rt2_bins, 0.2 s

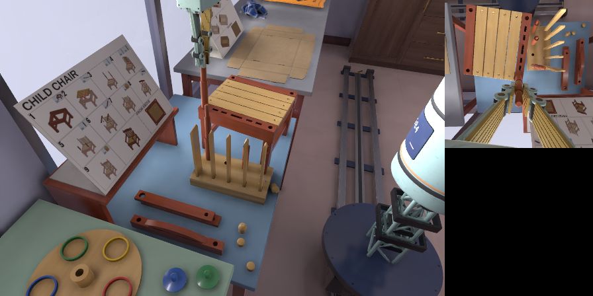R 820 -3 403, 0 0 -100, 15 99 0, 18. Base. Camera 479 778 819, 24 -68 -70, -94 -33 0

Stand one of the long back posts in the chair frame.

0 128 128 128 128 128 128 208 128 128 128
